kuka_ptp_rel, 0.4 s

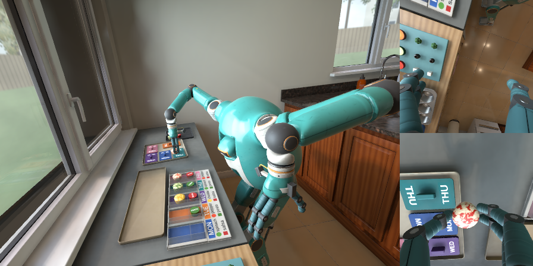R joints 78 111 -65 135 98 -69 -38, 341 -357 89, 0 3 -100, 12 99 3, 45, tips 0 -34 145, 12 27 146, -12 30 146. L joints 90 143 -73 130 -66 79 -168, 252 483 192, -1 2 -100, -100 -5 1, 126, tips 0 83 141, 12 -82 142, -12 -82 142. Torso joints 409. Base. Camera 558 800 604, -30 -89 -34, -93 35 -9

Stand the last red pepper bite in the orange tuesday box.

R: PTP_REL {A1 9.89, A2 -23.66, A3 0.65, A4 -1.68, A5 -4.63, A6 -11.85, A7 9.93}
R: GRIP(30.2)
L: PTP_REL {A1 0.33, A2 0.47, A3 0.46, A4 -0.07, A5 0.43, A6 0.41, A7 -0.28}
SET_torso({t1 -2.6})
